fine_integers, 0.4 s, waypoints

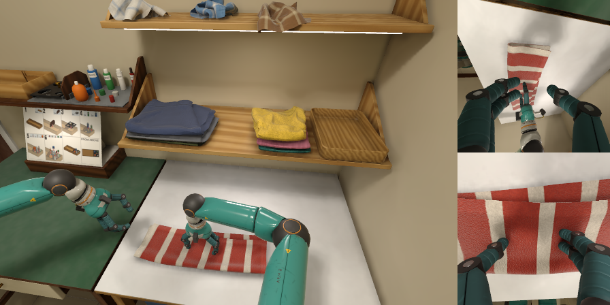R 497 -32 804, 0 -1 -100, 0 -100 1, 82, tips 0 -50 146, 12 48 147, -12 49 147. L 478 209 964, 25 -41 -88, 97 11 23, 43, tips 0 30 146, 12 -30 146, -12 -29 146. Base. Camera 38 -206 1601, 79 12 -60, 14 -99 -1
49709,-3192,80353,31290,-27,-32,8177,0,-5037,14586,1151,4834,14690,-1152,4867,14681,47756,20861,96411,18135,19307,-1795,4257,0,3021,14572,1152,-2960,14615,-1151,-2932,14641,0,0,0

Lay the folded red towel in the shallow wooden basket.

49809,-3258,79780,31290,-36,-10,7137,0,-4436,14582,1151,4385,14683,-1152,4381,14676,47761,20855,96516,18081,19239,-1791,4243,0,3000,14570,1151,-2944,14611,-1152,-2943,14634,-1,2,0
